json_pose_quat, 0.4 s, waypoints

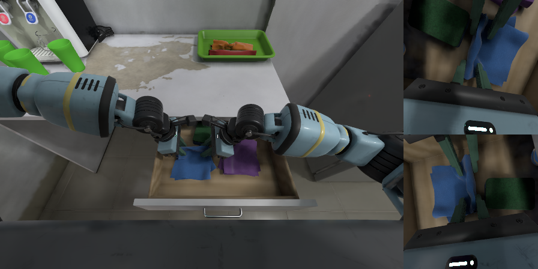R 466 -9 32, 2 56 -83, 100 0 3, 24. L 471 69 30, 4 -29 -96, -100 0 -4, 24. Base. Head 0 57. Camera 232 0 501, 54 0 -84, 0 -100 0
{"right": {"position": [0.466, -0.009, 0.032], "rotation": [0.197, -0.673, -0.680, -0.215], "gripper": 0.024}, "left": {"position": [0.471, 0.069, 0.030], "rotation": [0.091, 0.699, -0.700, 0.119], "gripper": 0.024}, "base": [0.000, 0.000, 0.000], "head": [-0.002, 1.001]}

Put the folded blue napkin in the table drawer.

{"right": {"position": [0.465, -0.009, 0.035]}, "left": {"position": [0.471, 0.069, 0.035]}, "head": [-0.004, 0.999]}
